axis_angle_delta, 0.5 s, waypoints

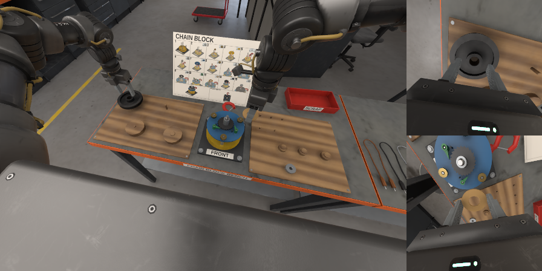R 480 -89 192, 0 -1 -100, 98 -20 0, 55. L 599 507 75, 0 0 -100, -3 -100 0, 58. Base. Camera 117 13 588, 51 10 -86, 19 -98 0

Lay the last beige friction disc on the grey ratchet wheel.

right position: 0.4 7.9 -2.3; rotation: 0.79 -0.56 0.24 0.2; gripper: 4.3
left position: 0.0 0.0 0.0
